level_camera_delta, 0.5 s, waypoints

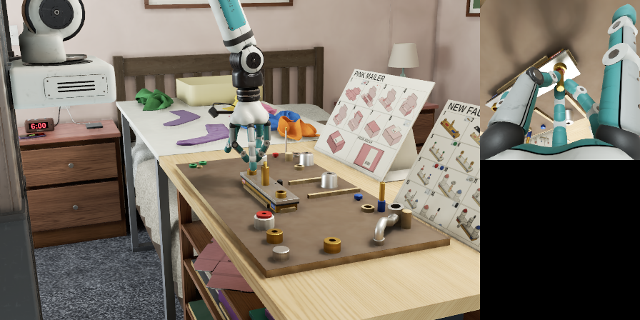R 21 364 1391, 3 100 0, 94 -3 34, 10, tips 0 -12 146, 98 -32 141, 8 11 146, -8 10 147, -89 -29 145. Base. Camera 457, -1 26 97, 100 2 0

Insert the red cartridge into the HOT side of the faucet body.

R516470487500500500521t500489500i509497493m505508500r495508500l484495491 B500500500
